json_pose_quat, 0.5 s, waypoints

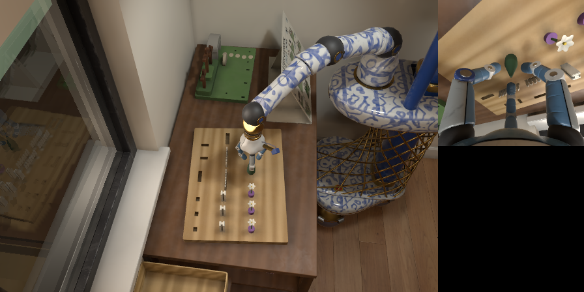R 519 434 106, 0 0 -100, 82 57 0, 41, tips 0 -29 146, 24 14 147, -25 14 147. Base. Camera 482 1279 1299, 11 -60 -79, -99 -13 -4
{"arm": {"position": [0.519, 0.434, 0.106], "rotation": [0.002, -0.463, -0.887, 0.001], "gripper": 0.041, "thumb": [0.000, -0.029, 0.146], "index": [0.024, 0.014, 0.147], "middle": [-0.025, 0.014, 0.147]}, "base": [0.000, 0.000, 0.000]}

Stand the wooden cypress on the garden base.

{"arm": {"position": [0.519, 0.434, 0.050], "rotation": [0.002, -0.459, -0.888, 0.000], "gripper": 0.042, "thumb": [0.000, -0.028, 0.146], "index": [0.025, 0.015, 0.147], "middle": [-0.025, 0.015, 0.147]}}
